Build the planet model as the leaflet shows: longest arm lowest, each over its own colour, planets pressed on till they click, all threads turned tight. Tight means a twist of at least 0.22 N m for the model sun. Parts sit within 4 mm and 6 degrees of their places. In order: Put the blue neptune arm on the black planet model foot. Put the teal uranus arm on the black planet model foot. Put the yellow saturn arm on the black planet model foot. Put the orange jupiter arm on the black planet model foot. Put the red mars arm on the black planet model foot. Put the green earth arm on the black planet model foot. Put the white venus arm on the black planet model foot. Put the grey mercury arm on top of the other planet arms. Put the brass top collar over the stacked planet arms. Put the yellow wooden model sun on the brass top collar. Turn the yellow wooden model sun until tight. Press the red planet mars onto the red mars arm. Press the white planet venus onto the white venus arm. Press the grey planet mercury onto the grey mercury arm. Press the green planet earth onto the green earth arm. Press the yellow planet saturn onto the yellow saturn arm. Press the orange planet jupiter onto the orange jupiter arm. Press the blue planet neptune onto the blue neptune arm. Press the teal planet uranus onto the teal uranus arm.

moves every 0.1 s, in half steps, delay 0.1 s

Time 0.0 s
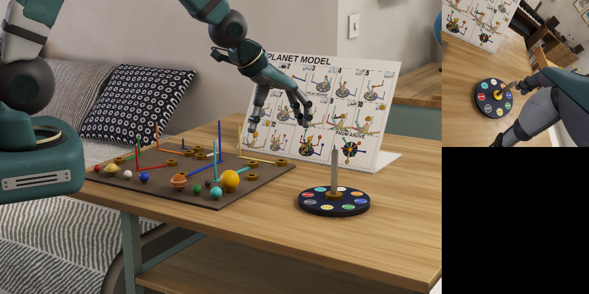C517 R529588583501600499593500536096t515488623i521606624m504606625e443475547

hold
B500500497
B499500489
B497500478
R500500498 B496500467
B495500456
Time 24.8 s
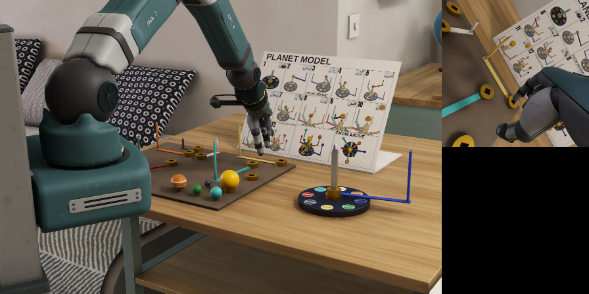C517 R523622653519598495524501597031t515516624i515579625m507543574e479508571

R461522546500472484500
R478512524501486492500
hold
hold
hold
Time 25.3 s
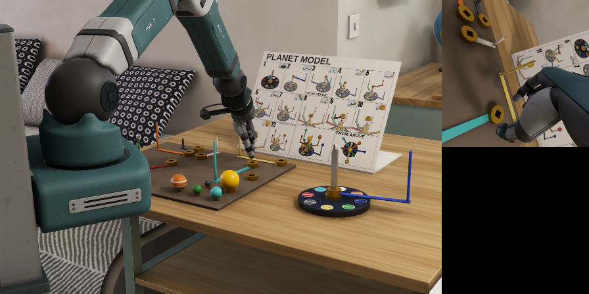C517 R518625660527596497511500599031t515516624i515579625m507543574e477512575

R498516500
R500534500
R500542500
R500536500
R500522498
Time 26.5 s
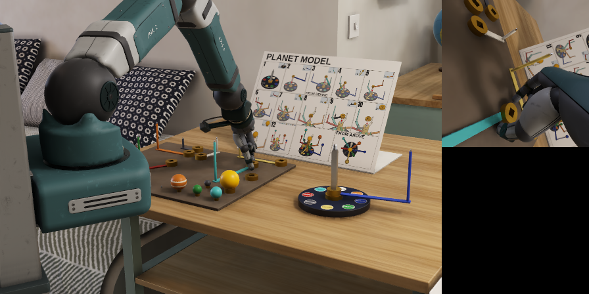C517 R518633660527596497511500599026t515518624i515574625m507543574e478517578

Rt500504500i500495500
Rt500504500i500495500
Rt500499500i500495500
Ri500495500
Ri501494500
Ri501494500
Ri501493500
Ri501493499
Ri501492499
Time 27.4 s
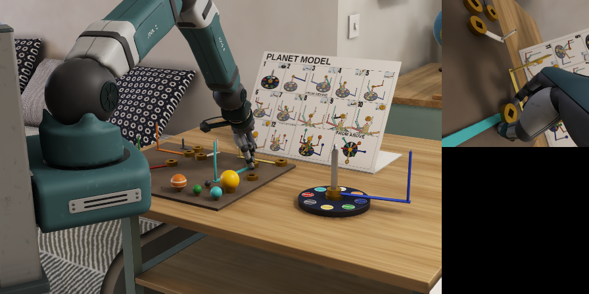C517 R518633660527596498511499599023t515518624i515567626m507543574e478517578

Ri501492499
hold
Ri501494500
Rt500503500i500497499
Rt501506499i501495498m500500498
R500506498498502502500m500500497
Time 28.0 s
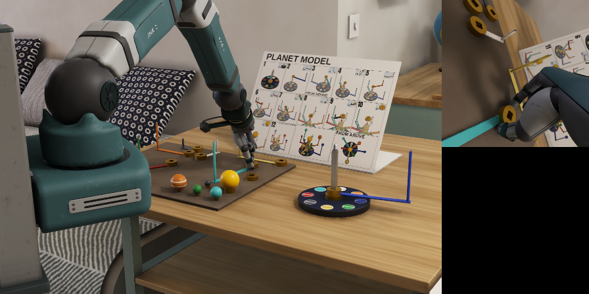C517 R518633660527596498511499599020t515518624i515562626m507543574e478517578

R504504498500518516500t501506500i501494499
R506502497505538529500m500500497
R508502497510552537500t500505500m500500497
R511504495514556538500
R511504493517556536500
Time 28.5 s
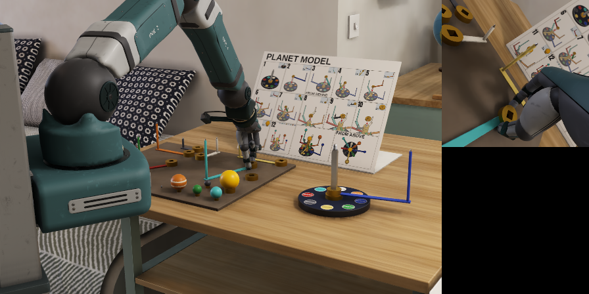C517 R518633660506600499538499592019t514519625i516561626m507543569e479518577

R509504491521556536500
R507504491525556535500
R505506490529554531500
R505506490532548527500t503506499
R503508490530540523500
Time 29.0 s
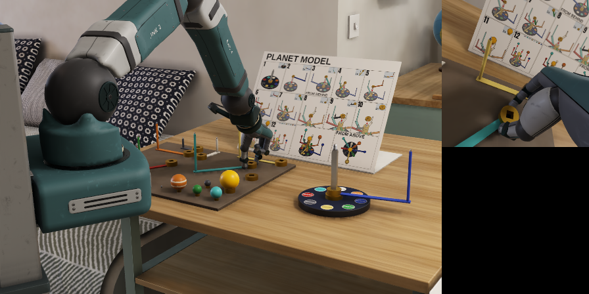C517 R519633659481595524578500563019t513519625i516561626m507543569e481517576

R503508494519524514500
hold
hold
R507486491500502500500t501507499i501494498
R516470479500504500500t501512498i501490496m500501498
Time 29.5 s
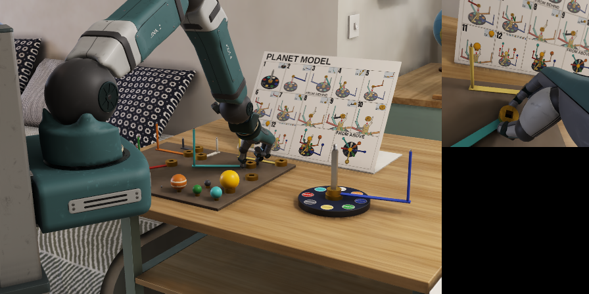C517 R519632658478590537586500551019t515519624i516561626m507543569e481516575

R527474466500508500500t501513498i502488496m500500497
R532494457500508500500t501509499i501492498
R528516465500508500500t501510499i501491498m500500497
R518528476t501511498i501490497
R509522487t501513498i502488496m500501498
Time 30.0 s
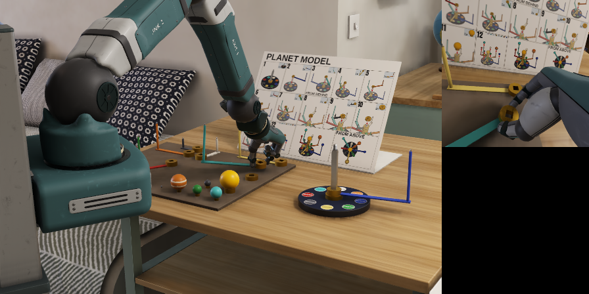C517 R525631651480590539589500546018t515519624i515561626m507544565e484513571

R505508494500502500500t501514497i502487495m500501498
R500502498t501515497i502487495
Rt500515497
R500502500t500511498i502490497
Rt500504499i501497499
R500500500t500499500i500501500
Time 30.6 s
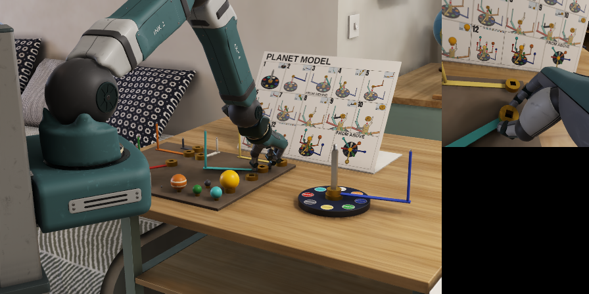C517 R526633650480590539589500545019t516519624i516560625m507545563e485514572

Rt500497500i499503500
Rt500495500i499505500
Rt500489500i500519500m500499505
Rt500491500i500521499m500499504
Rt499498500i500520499m499499509
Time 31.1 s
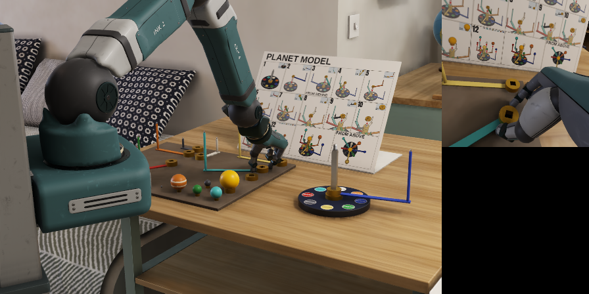C517 R526633650480590539589500545027t516514624i515566625m507545564e485514572

Rt499505500i500510499
Rt500507500i500499500m500500506
Rt500507500i500494501m500500503
hold
Rt499503500
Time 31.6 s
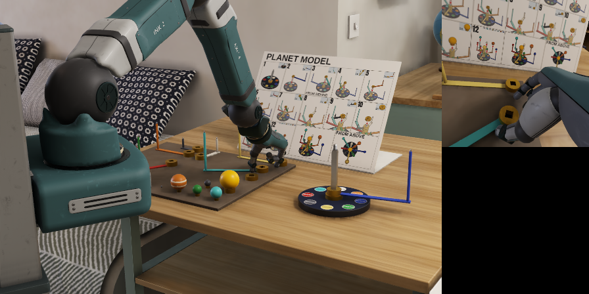C517 R526633650480590539589500545034t516514624i515582625m506544573e485514572

Rt499502500i500498500
Rt499503500i500496500
Rt500499500i500499500
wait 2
R500498500498498500500t499498500i500501500
R494490499494492495500t499498500
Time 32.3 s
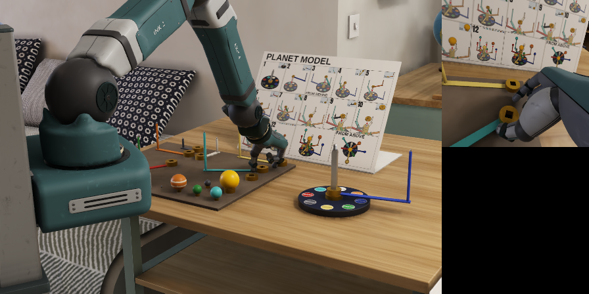C517 R526633650480590539589500545029t516516624i515577625m506543574e485514572

R490484501489484493500
R492486503475468484500t500499500
R495494508466454477500t500501500
R495498510467446471500t500501500
R495500508471446471500
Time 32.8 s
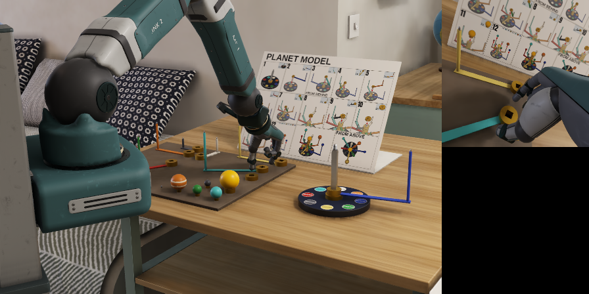C517 R525631650486598516574500567031t515515624i515578625m506543574e483512572

R496508504482462478500
R496518502491480489500
R498514502496492496500
hold
hold
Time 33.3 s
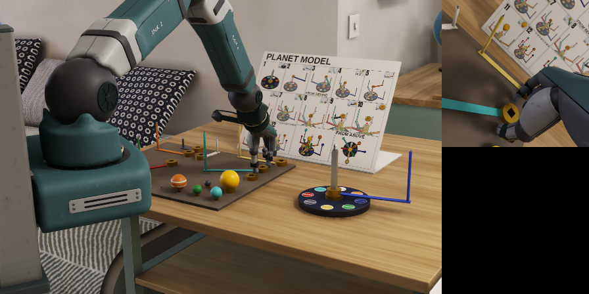C517 R525633650498600502555500584030t515515624i515578625m506543574e483514573

Rt500505500i500495500
hold
Rt500505500
Rt500504500i500495500
Rt500504500i500495500
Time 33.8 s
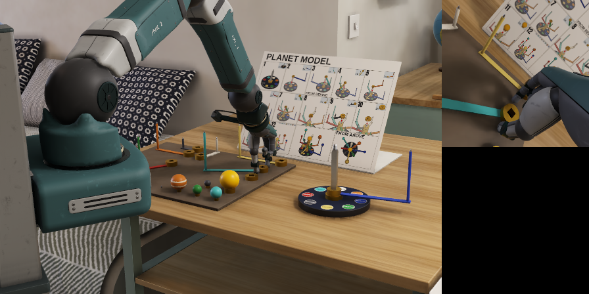C517 R524633650498600502555500584024t515520625i515574625m506543574e483514573

Rt500504500i500495500
Rt500504500i500494500
Rt500505500i500494500
Rt500505500i500494500
Rt500505500i500493500
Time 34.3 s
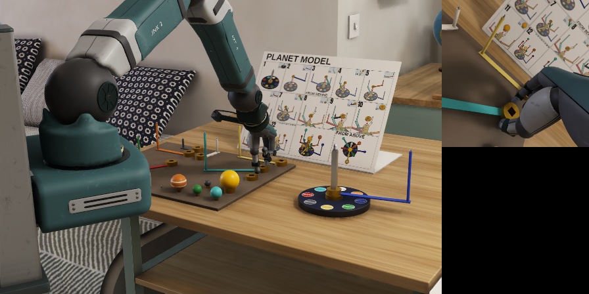C517 R524633650498600502555500584017t515525625i515570626m506543574e483514573

Rt500502499i500496499
Rt500504499i501494499m500500498
R500504496500504502500i501494498m500500497
R502504496507518511500t500506499i501492499
R503504494514532519500m500500497
R505504492520542524500
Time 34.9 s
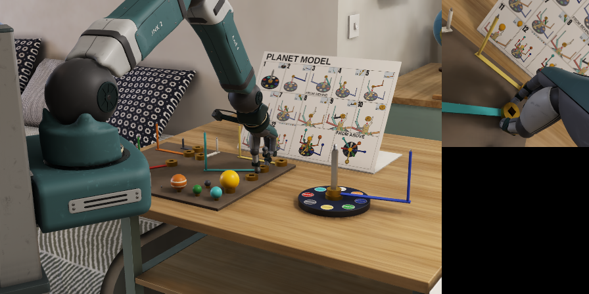C517 R524633650493600506562499579016t514525625i515568626m506543571e483514573

R505506492526546525500
R503506490530546525500
R503508490532546523500t504506499m500500499
R503510490536544522500
R501510492538540520500
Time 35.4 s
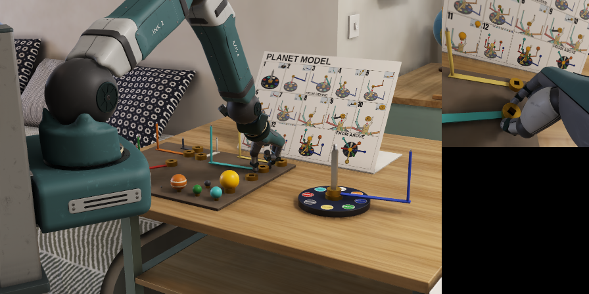C517 R525633649481591536588500548015t514526624i515568626m506544569e484514572

R501510492537532516500
R501510492531524513500
R499508494517514508500
hold
hold
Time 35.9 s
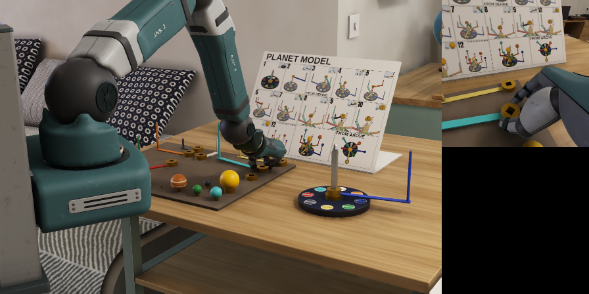C517 R525633649482577562596499529015t516525625i516568626m506543569e486516572

R500504498t500508499i500492498
R502502496t500513497i501488496m500500499
R503486494t501518495i502482494m500500497
R507468489500502502500t501519495i502483495
R516456475500506500500m500500497
R524458460500508500500t501518495m500501497
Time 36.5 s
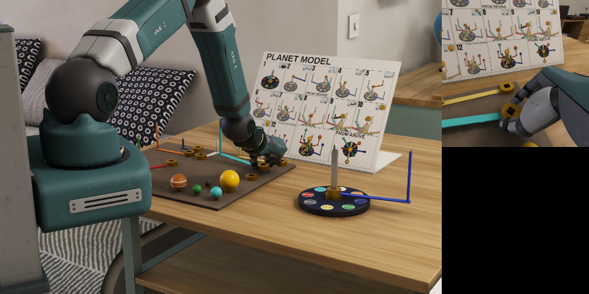C517 R526630648482577561596500528015t516526625i515567625m506544566e485514571

R536458443500512500500
R543454430500514500500
R550450422500516500500
R552448419500518500500
R552448419500518500500
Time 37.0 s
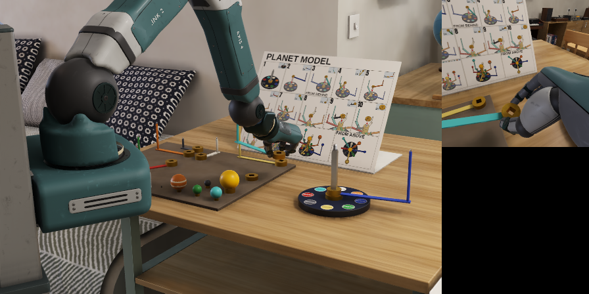C517 R537617630490577563599500516015t515526624i515567626m506545563e487499557

R552448419500518500500
R552448417500518500500
R552448417498518500500
R552448417498518502500
R552450419500520500500
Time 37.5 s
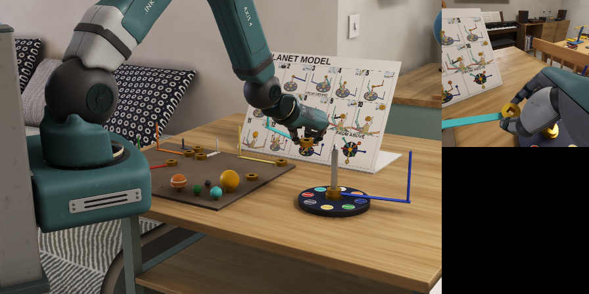C517 R549604611500577564600500501015t515526624i515567626m506545563e487490545

R545458428500516500500
R538468441500514500500
R528494459500510500500
R517516473
R509518489498502500500
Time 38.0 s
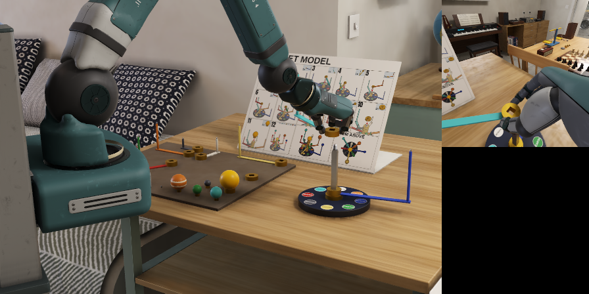C517 R560596594508577564599500487015t515526624i515567626m506545563e486485535

hold
hold
hold
R500506498501504506500
R500512500503508512500
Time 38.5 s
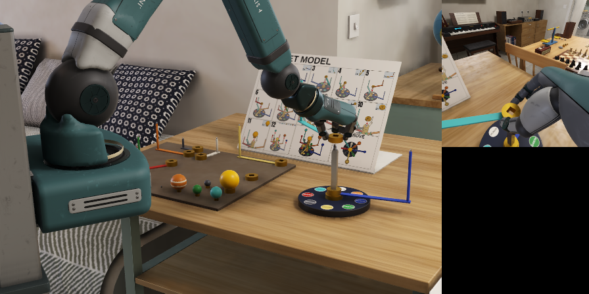C517 R561598593509577563599501486015t515526624i515567626m506545563e487486536

R500514500501506510500
R500514500
R500516500
R500516500
R500516500
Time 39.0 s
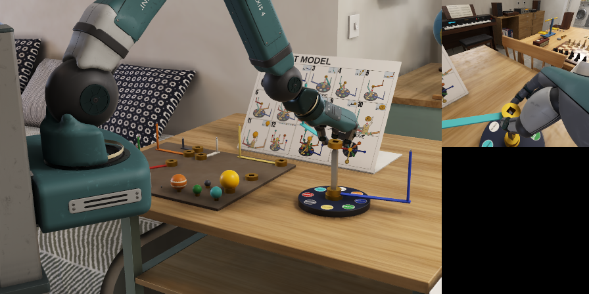C517 R561602593506577563598506483015t515526624i515567626m506545563e489487537

R500516500
R500516500
R500514500
hold
hold
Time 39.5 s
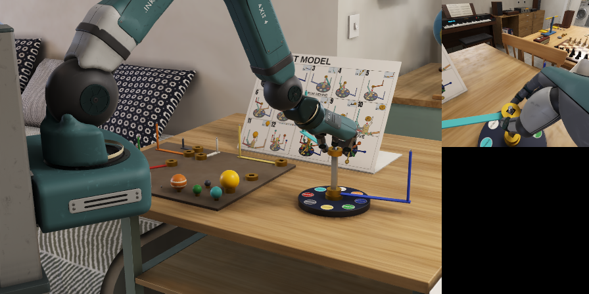C517 R561606593506577564598506483015t515526624i515567626m506545563e491490538

R498502498
hold
R500506500
R500526500
R500550500
R500566500
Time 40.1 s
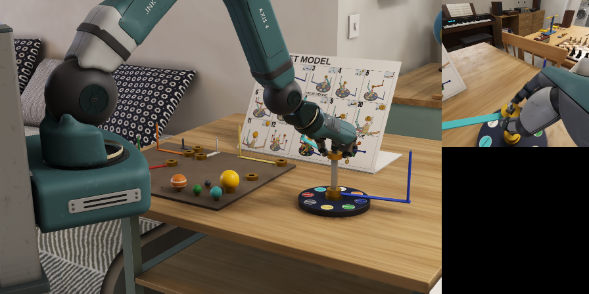C517 R561609593506577564598506483015t516526624i515567626m506545563e492491539

R500568498
R500562498
R500554498
R500530498
R500510498
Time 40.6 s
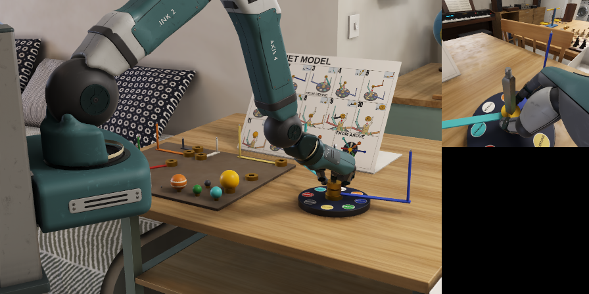C517 R561626593506577564598506483015t516526625i515567626m506545563e502503545

hold
hold
R498500500498498500500
R498498500494494497500
hold
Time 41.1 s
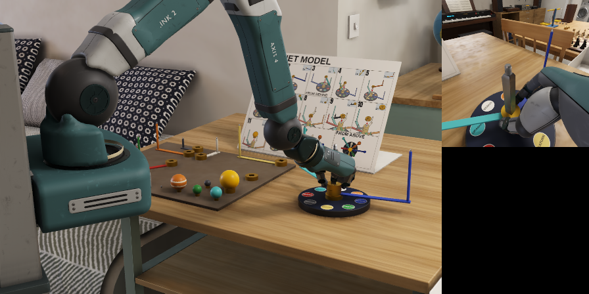C517 R561625593506578563599505484015t516526625i515567626m506544563e502503545

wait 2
Rt500509498i502491498
Rt499500500i500500501
Rt500498500i500502500
Rt500496500i500504500
R500500502t500490500i500510499m500500502
Rt499489500i500512499m500500506
